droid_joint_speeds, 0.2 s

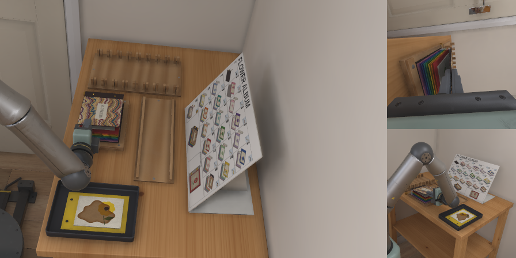R joints 25 31 12 120 69 85 -59, 459 111 73, -1 99 -15, 0 15 99, 2. Torso joints 330. Camera 633 -842 1093, 10 69 -72, 99 -1 13

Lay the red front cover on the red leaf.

[0.00, 0.00, 0.00, 0.00, 0.00, 0.00, 0.00, 0.78, 0.000]
